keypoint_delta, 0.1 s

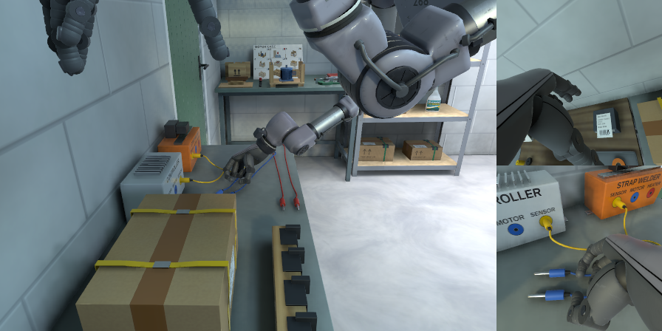R -50 468 941, -30 82 -48, -71 14 69, 10, tips 15 29 109, 22 64 110, 5 44 75, -11 40 66, -27 38 60. L -82 24 301, 0 100 0, 93 0 38, 96, tips 15 12 123, 26 -105 124, 5 -106 125, -16 -106 122, -40 -102 103. Base. Camera 498, -1 40 92, 100 2 0

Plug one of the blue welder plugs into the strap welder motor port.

R499500499504499497497501504t501500500i500500500m500500500r500500500l500500500 L500500500 B500500500
